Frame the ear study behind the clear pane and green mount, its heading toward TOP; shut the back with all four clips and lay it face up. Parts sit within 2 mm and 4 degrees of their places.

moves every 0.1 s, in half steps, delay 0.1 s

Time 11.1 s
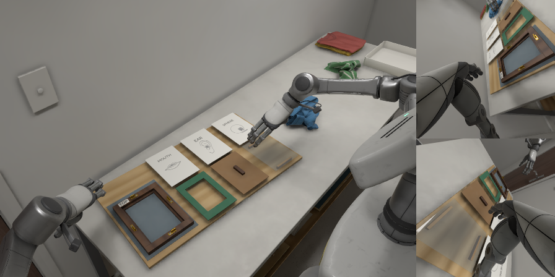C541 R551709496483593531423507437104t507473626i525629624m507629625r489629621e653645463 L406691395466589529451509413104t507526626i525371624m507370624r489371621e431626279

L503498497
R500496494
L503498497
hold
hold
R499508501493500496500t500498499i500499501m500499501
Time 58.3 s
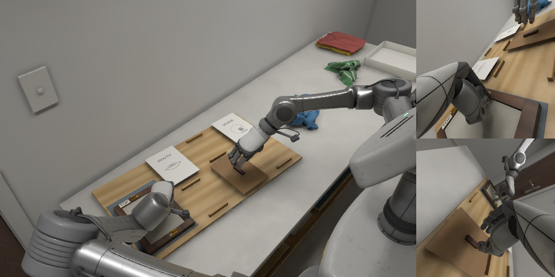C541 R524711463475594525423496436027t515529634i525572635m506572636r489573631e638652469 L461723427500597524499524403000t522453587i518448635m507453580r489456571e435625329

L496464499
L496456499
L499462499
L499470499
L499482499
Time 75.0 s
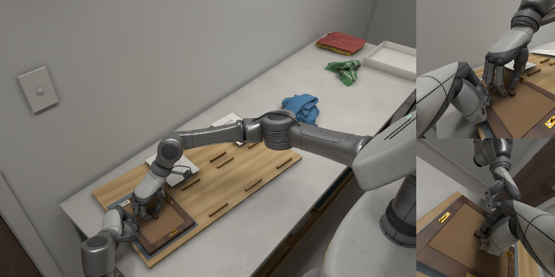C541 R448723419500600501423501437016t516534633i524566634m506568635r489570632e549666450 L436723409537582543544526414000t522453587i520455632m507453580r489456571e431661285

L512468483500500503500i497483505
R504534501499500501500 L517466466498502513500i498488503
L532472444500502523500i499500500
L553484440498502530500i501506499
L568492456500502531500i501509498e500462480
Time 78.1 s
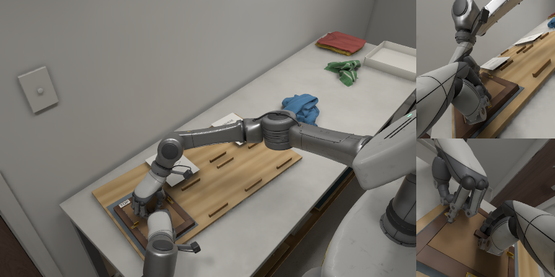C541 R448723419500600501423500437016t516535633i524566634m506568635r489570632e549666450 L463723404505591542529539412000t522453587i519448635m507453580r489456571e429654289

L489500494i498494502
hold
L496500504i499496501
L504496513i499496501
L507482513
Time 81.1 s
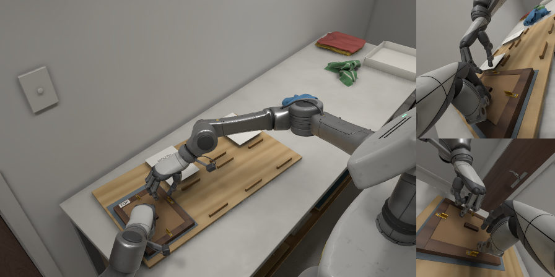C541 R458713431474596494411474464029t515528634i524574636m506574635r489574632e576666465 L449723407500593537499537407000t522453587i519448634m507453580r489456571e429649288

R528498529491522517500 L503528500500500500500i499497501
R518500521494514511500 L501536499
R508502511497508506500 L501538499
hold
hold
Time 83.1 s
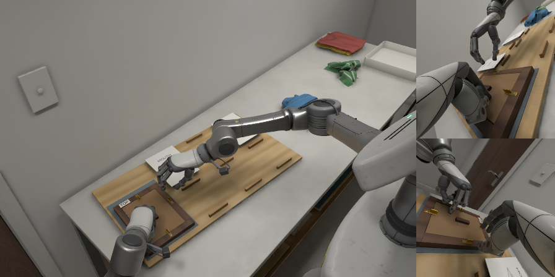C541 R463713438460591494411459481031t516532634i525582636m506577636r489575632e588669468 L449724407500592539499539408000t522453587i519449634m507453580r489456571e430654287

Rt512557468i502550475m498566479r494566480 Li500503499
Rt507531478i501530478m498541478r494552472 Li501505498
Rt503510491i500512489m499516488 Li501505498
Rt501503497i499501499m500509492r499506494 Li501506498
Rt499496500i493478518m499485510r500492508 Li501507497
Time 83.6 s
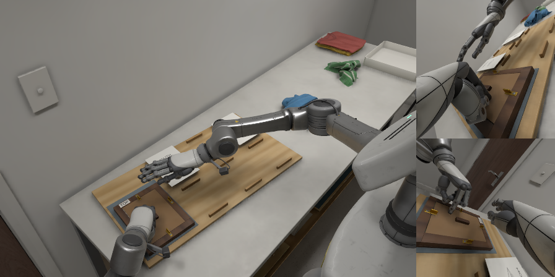C541 R463713438460591494411459481039t529600605i529652608m505658618r482653608e588669468 L449724407500592539499539408000t522453587i519450634m507453580r489456571e430654287

Rt497481498i490443531m499434519r502451523 Li501505498
Rt495461490i491416523m501396489r505406503 Li501504498
Rt494452483i498424506m503414451r507407461
Rt496470485i501459498m503459449r506446445 Li501504498
Rt499488490i501484497m501492474
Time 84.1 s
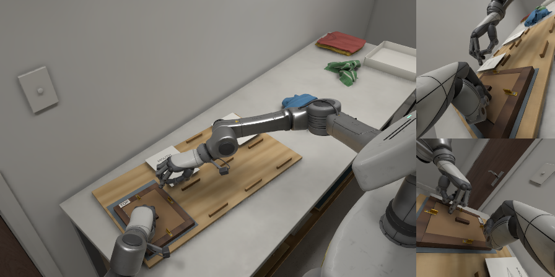C541 R463713438460591494411459481000t523556593i518562637m506549595r488548597e588669468 L449724407500592539499539408000t522453587i519450634m507453580r489456571e430654287

Rt499495497i500495499
Rt500497498i500495499m500500498r500500494
R499506501r500501496
R497518500 Li501505498
R499532499 Li501506498
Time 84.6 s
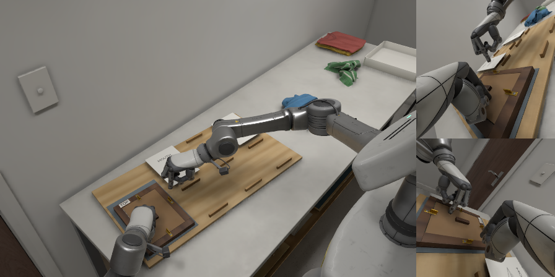C541 R463713438460591494411459481000t523548587i519551634m507547581r490543572e588669468 L449724407500592539499539408000t522453587i519450634m507453580r489456571e430654287

R499538499497500500500 Li501506497
R497536500 Li501509496
R497532500
R494524497 Li501508496
R487512493 Li502509496
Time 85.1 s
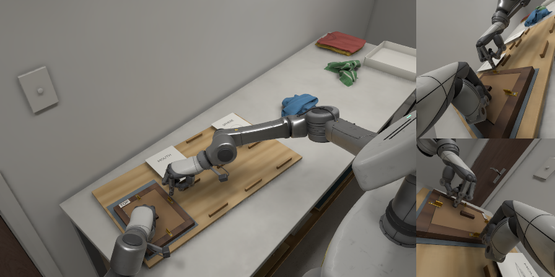C541 R463721438460591493411459482000t523548587i519551634m507547580r490544571e587675466 L449724408500592539499539408000t522453587i519451633m507453580r489456571e430654287

R483504488 Li502510496
R482500487 Li502509496
R482500484i500503501 Li501511495
R486500483 Li500509495
R490502482 Li501510495
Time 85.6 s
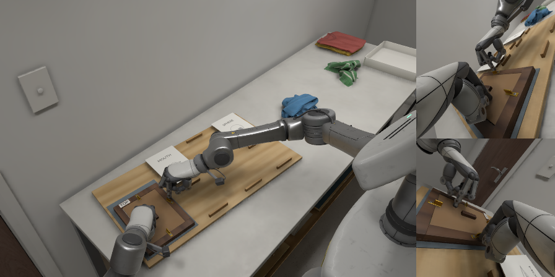C541 R460723436460591493411459482000t522547587i519547633m507547580r490544571e584676465 L449724408500592539499539408000t522453587i521452633m507453580r489456571e430654288

R495502480
R497500477i499505502e496510493 Li502510495
R502500476i499505502e500516492 Li502510495
R505500476i498506502e503520492
R504500479i498507502e503516494
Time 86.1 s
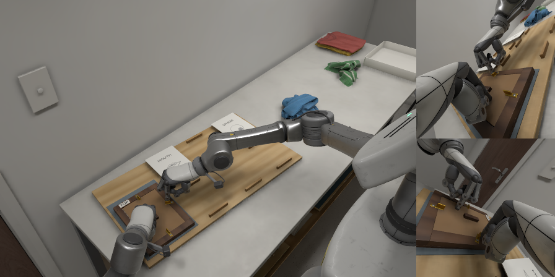C541 R459723433460591494411459482000t522548587i519549634m507547580r490544571e583677464 L450724408500592539499539408000t522453587i519453632m507453580r489456571e430653288

R504500482e501512496 Li502510495
R504500487e501512496
R499500493e500516492
R487500501i500499500e492524486
R483492508i500498499e487520487
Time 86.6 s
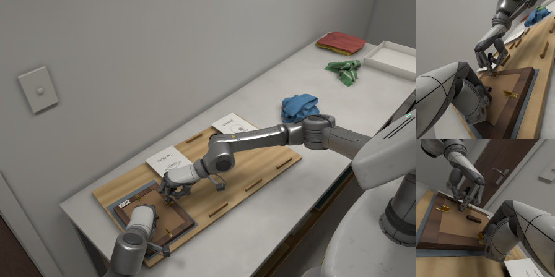C541 R460723431459591494411459482000t523548587i518556636m507547580r490544571e585680463 L450724408501592539499539408000t522453587i519453633m507453580r489456571e430653288

R487478510i500498499e490504496 Li502511495
R494468508i500498499
R497466506i500498500 Li502511495
R497474503 Li502509495
hold
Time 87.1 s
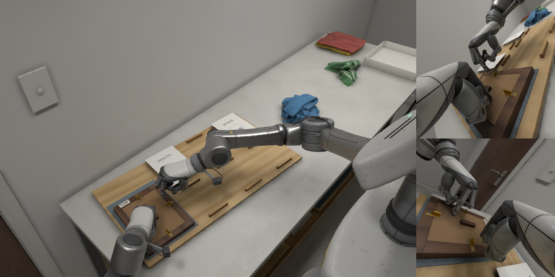C541 R458717433460591493411459482000t523548587i518553635m507547580r490544571e583681462 L450724408501592539499539408000t522453587i520452633m507453580r489456571e430654288

Li501507496
Li502510495
hold
R500500500
Li502511495
Rt499500507i499507502 Li502512495
Rt496493529i497526505
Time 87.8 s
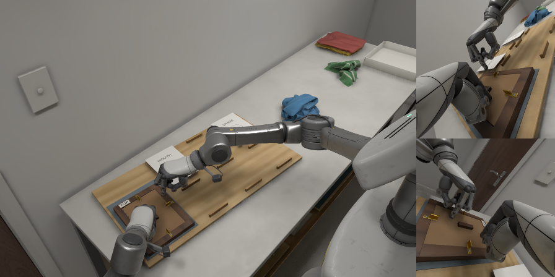C541 R458715433460591493411459482000t523548587i518552635m507547580r490544571e583680462 L450724408501592539499539408000t522453587i520453633m507453580r489456571e430654288

Rt491470545i498543503 Li502509495
Rt488451536i499542499 Li502511494
Rt491451515i501532496 Li502510495
Rt495472501i500520495
Ri500511497 Li501508496
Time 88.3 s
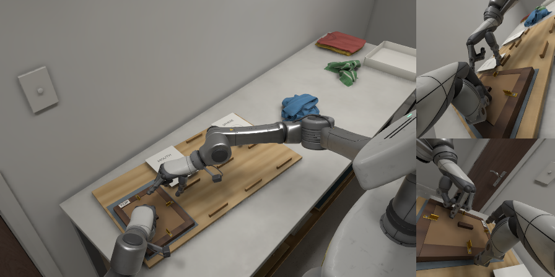C541 R458715433460591493411459482062t510497634i517604637m507547580r490544571e583680462 L450724408500592539499539408000t522453587i519453633m507453580r489456571e430654288

Rt500496499
R497500500t500502500i500501500 L500536494
R496500496501496499500i500499500 L500524494
R493500493504492496500t500507502i500494502m500500499r500500499 L500508494
R493500490506490494500t500501500i500499500m500500499r499500500 L500490497
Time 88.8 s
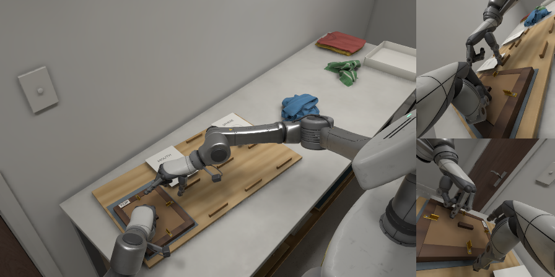C541 R457715432460592493411460480067t509494634i516608635m507547580r490544571e582680462 L450724407501592538499538408000t522453587i519452633m507453580r489456571e429653288

R492498486507488496500t501503500i500497500m500500501 L499472496
R493496482509486494500i500497499m500500501r500500501 L496446490503506500500i500502499
R495496480510486493500t501503500i500496500 L492430486509514497500i499495503
R490496479510484493500t501503500i500496500 L483436480514522495500i499493503
R488500479510482493500t501503500i500495500 L475452477517526492500i499494502
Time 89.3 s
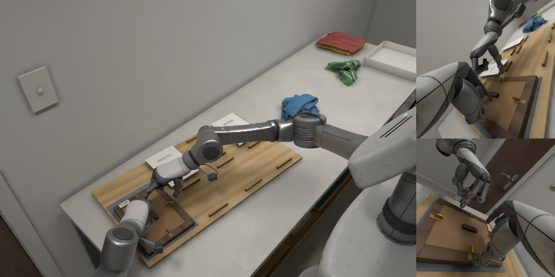C541 R455715429466594496412467467059t510499634i516602636m507547581r489544572e577677462 L448713406504591541494541409000t522453587i520455632m507453580r489456571e429647284

R488500479510482493500t501503500 L469462471518530490500i499494502
R489498480511482492500t501503500i500496500 L469462471520530489500i499498501e524584462
R490498482511482492500t501503500i500495499 L469462471521530490500e521570476
R489498480510482493500t501504500i500495498 L471462473521530490500i500501500e514552495
R490500479509484492500i500495496 L471462476518530490500i500498501e508536506
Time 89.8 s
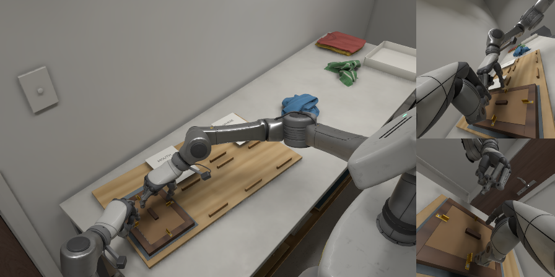C541 R451715424473596500417477450050t511504634i517594635m507547581r489544572e568674459 L441702399523583552476556421000t522453587i519450634m507453580r489456571e434663271

R490498482509484492500t501504498i500496496 L471462476518530490500
R493498484509486494500i500497496 L471462476518528490500
R495498486507488496500t501504496i499497496 L475464477518526490500
R496498487507490496500t501505495i499497496 L480470483516522493500
R497498491504492496500t501504495 L487480487511516494500
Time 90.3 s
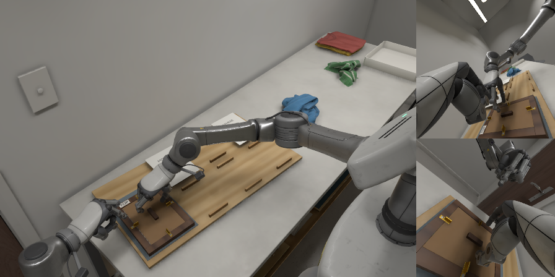C541 R449716420479598504423486438040t512511631i516587628m507547581r489544572e561671456 L434692393543571556463570439000t522453587i519448635m507453580r489456571e435669273

R499498496t501504495i500499499 L496490493506510497500
Rt500503500i501496499m500500499r500500499 L500494497
Rt500499501i501500500
Rt500501501i500499500
Rt500500498i499502500
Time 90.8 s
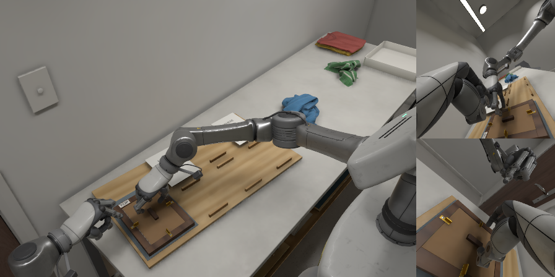C541 R448716419480598504424488436035t513515627i517584626m507547580r489544571e558670455 L432690392547568556461573444000t522453587i519448635m507453580r489456571e435670276

Rt501501498i500501500m500500501
R504498499i500501500
R506498497 L506498500
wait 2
R503498500
hold
Lt500500501i499498500
Lt498501517i499485504m500499510r500501504
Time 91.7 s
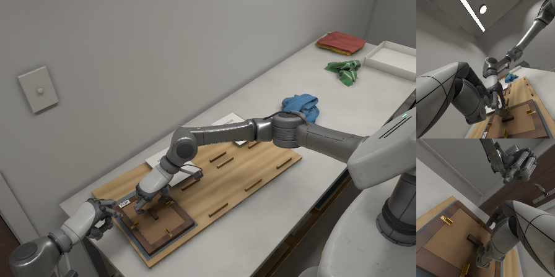C541 R449716419480598504424488436034t514516625i516585626m507547581r489544571e559670455 L433690392547568556461573444000t522453587i519448635m507453580r489456571e435670276

Lt494516539i500467505m499490532r499500524
Lt489545544i502451502m499460549r498474552
Lt489550527i505460498m500445541r499446552
Lt493537507i503473496m501455519r500434530
Lt497518498i504486497m501477503
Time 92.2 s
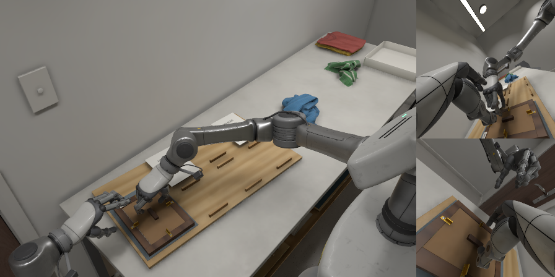C541 R449716419480598504424488436034t514516625i516585626m507547581r489544571e559670455 L433690392547568556461573444079t510498635i521399638m506407635r487418630e435670276

Lm501486499r501484499
Lm500491500r501494499
hold
R503500500500500497500t501503497i500497497 Lt500498500i500502500m500501500r500500499
R500506503500500492500t501506497i500494497 Lr500502500
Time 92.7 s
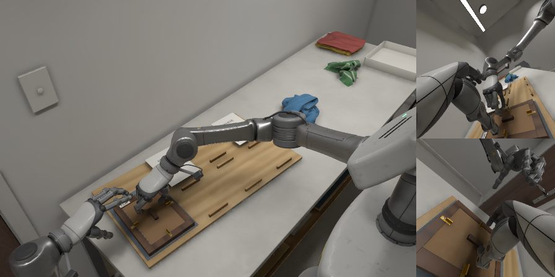C541 R449716419480598504424488436034t514516625i516585626m507547581r489544571e559670455 L433690392547568556461573444104t509509633i524388635m506388635r489387631e435670276

R499512504497500486500t502509497i501491498 Lt501496500i500504500m500502500r500503500
R497518506495500480500t502509499i501494500 Li500502500r500503500
R496520504496500479500i501495500 Lt500490502i500506501m500503500r500505500
R496520504496500482500t500501501i500499500 Lt500497500i500503500r500502500
R497518503497500489500t499500499i501492498m500500499 Lt501497500i501505500m500505500r500504500
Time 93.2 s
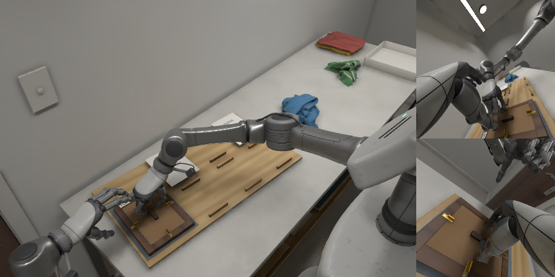C541 R448720420495600501423497436018t516527622i518575623m507547581r489544571e553669452 L433690392547568556461573444092t510501634i524395636m506391635r489393631e435670276

R501520504499502493500t500501500i500499500 Lm500505500r500504500
R503520500t500503500i500499500 Lt501497500i500504500m500505500r500506500
R503520500t501508499i501495499m500500498r500500498 Lm500505500
R503516500t500501500i500500501m500500501r500500501 Lt500496500i500503500m500501500
Rm500500501r500500501 Lt500489500i500506500m500503500
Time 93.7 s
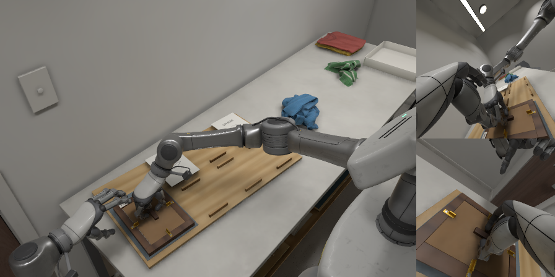C541 R448726420500600500423500437010t517531622i518570622m507547579r489544570e549670449 L433690392547568556461573444082t511498634i525400635m506399635r489400631e435670276

Ri499503501 Lt500501500i500501500m500501500
Rt500501501i499500501 Lt500503500i500498500m500502500
Rt501504500i500496500
Rt501505500
Rt501505500i501496501
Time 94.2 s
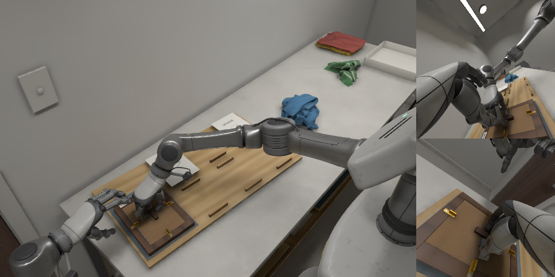C541 R448726420500600500423500437010t517532622i518569623m507547580r489544571e550671448 L433690392547568556461573444080t511497634i525401635m506401635r489400631e435670276

Rt501505500i501496501 L503496500
Rt501505500i500496500
Rt500500499i500495500
Rt500499500i500495500
Rt500505499i500497499
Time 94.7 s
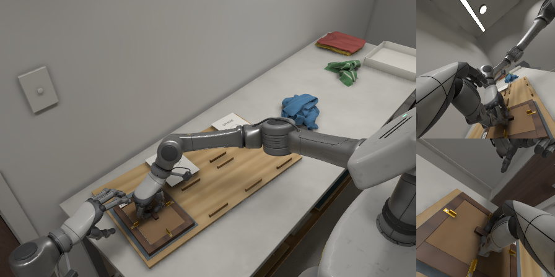C541 R448726420500600500423500437003t517535622i519564624m507547580r489544571e550671448 L433690392547568556461573444080t511497634i525401635m506401635r489400631e435669276

Rt502515496i502490495m500500498r500500498
Rt503522491i504483490m500500496r500500497
Rt502523490i504480488r500500497
Rt502523490m500500497r500500497
Rt502523490m500500497r500500497
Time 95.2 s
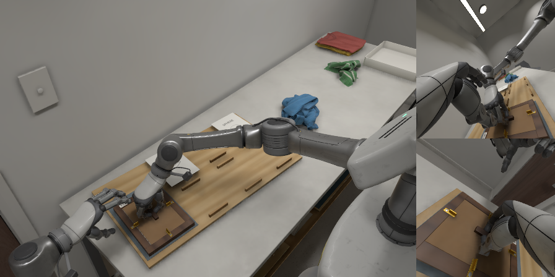C541 R448726420500600500422500437000t518538622i519563623m507547576r489544568e550671449 L433690392547568556461573444080t511497634i525401635m506401635r489400631e435669276

Rt502523490m500500497r500500497
Rt502523490m500500497r500501497
Rt502523490m500500497r500501497
Rt502523490m500500497r500501497
Rt502523490m500500497r500501497
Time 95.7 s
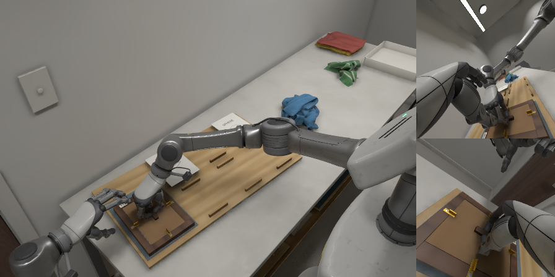C541 R448726420500600500422500437000t518539622i520563623m507547571r489545563e550671449 L433690392547568556461573444080t511497634i525401635m506401635r489400631e435669276

Rt503523490i504479488m500501498
Rt503523490m500501498r500501499
Rt502523490m500501499r500501499 L504496499
Rt502523490m500501499
Rt502523490
Rt502523490
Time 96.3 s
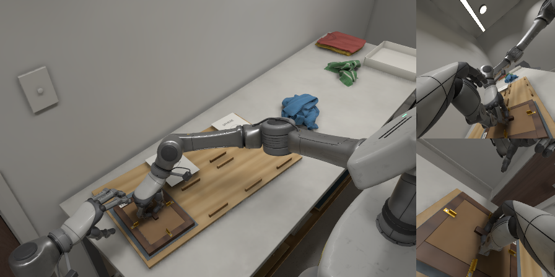C541 R448726420500600500422500437001t518538622i519563623m507549568r489546560e550671448 L433690391547568556461573444080t511497634i525401635m506401635r489400631e435669275

R503492500t502523490 Lt500498500i500503500m500503500r500503500
R503478500t502523490 L506500503501502499500t500496500m500501500
R503464500496498504500t502523490 L508500506503504497500t500500499i500501500m500501500r500501500
R507458501490498513500t502523489 L510500507504506499500t500498500i500503500m500503500r500503500
R510464504484500521500t502523489 L511500506504506499500t501496500i500505500m500505500r500506500
R511472506480500525500t502523489 L513500507504508499500t501495500i500505500m500505500
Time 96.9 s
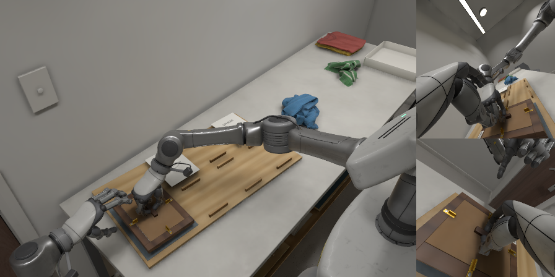C541 R448721420497600497423496436001t518539622i519563623m507549568r489546560e551670450 L433690392549566556461575446075t511495634i525404635m506403635r489403631e435671277

R511478506476500527500t502523489 L513502507504508499500t501496500i500505500m500505500r500505500
R510482504476500527500t502523489 L513502510506510497500t501495500i500504500m500505500r500504500
R510484504477500528500t502523489 L513502510506510497500t500492500i500504500m500502500r500505500
R510484504477500528500t502523489 L515502510506510497500t500499500i500501500r500501500
R510486504477500528500t502523489 L515502510506510497500t500499500i500503500m500503500r500503500
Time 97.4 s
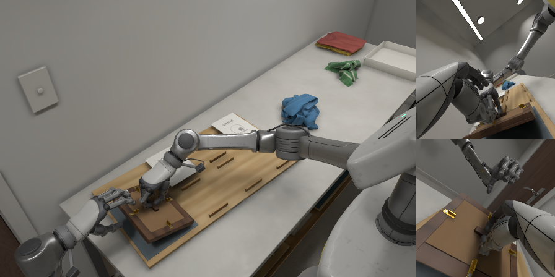C541 R449716421474594479428466440001t518539622i519563623m507549568r489546560e563683452 L436691395555563555458578453059t513486634i525412635m506411635r489411631e435674282

R510486504477498528500t502523489 L514500509506508497500t501497500i500505500m500505500r500504500
R508486503477498528500t502523489 L510500507506508497500i500505500m500505500r500505500
R508486503477500525500t502523489 L508500506504506499500t501496500i500505500m500505500r500505500
R508488503481500521500t502523489 L508500506503506500500t501496500i500505500m500505500r500505500
R507490501486500517500t502523489 L510500504503506500500i500505500m500505500r500505500
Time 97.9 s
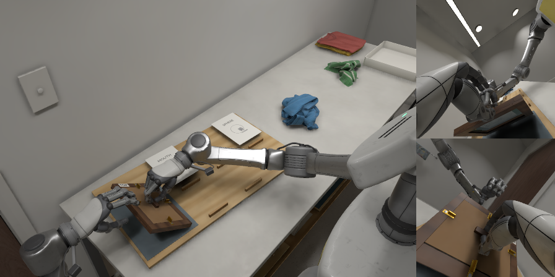C541 R450712421453579461440438449001t518538622i519563623m507549568r489546560e570698445 L439692397561559554457581460049t513482634i525418635m506416635r489417631e436676288

R506492500491500511500t502523489 L508500503t501497500m500504500
Rt502523489 L504498501501502499500t501496500
R504496499499500501500t502523489 Li500503500
R503496500t502523489 Lt500501500i500499500
Rt502523489 Lt500500501i500500499
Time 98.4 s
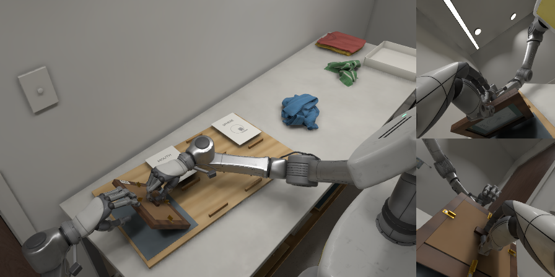C541 R450711421446572455445430454001t518538622i519562623m507549568r489546560e571703442 L440692397563557553457582463038t514477634i525423635m506422635r489422631e436677290

Rt502523489 Lt500499500i500499500
Rt502523489 L506498500t500499500i500501500m500501500
Rt502523489 L510506504t501497500i500502501m500503500r500503500
Rt502523489 L515516510501498501500t500495500i500501500m500501500
Rt502523489 L522524514t500499500r499500500
Rt502523489 L527528516501500501500t500499500i500502500m500501500r499500500
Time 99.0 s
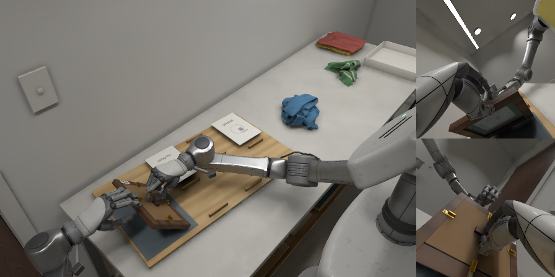C541 R450711421446571455445430454001t518538622i519562623m507549568r489546560e571703442 L441694399563557553456582463034t514474634i525424636m506424635r489424631e436678290

Rt502523489 L524528516501500501500t500493498i500506499m500503499
Rt502523489 L521522513t500499500i500501500m501500500r500501500
Rt502523489 L514514509501500501500m501500500
Rt502523489
Rt502523489 L503498500m500501500
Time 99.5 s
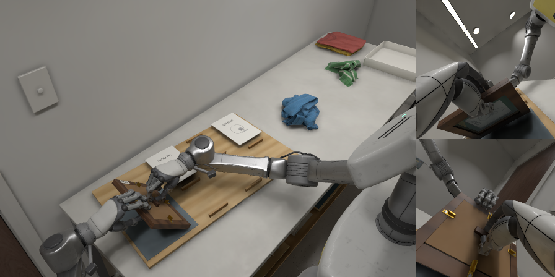C541 R450711421446572455445430454001t518538622i519562623m507549568r489546560e571703442 L446700402562557554456582464030t515472634i525427635m507425635r488425631e438683293

Rt502523489 Lt500499500i500501500
Rt502523489 Lt501496500i500504500m499504500r500504500
Rt502523489 Li500505500m499505500
Rt502523489 Lt501496500i500505500r500504500
Rt502523489 Lt501497500i500505500m500505500r500504500
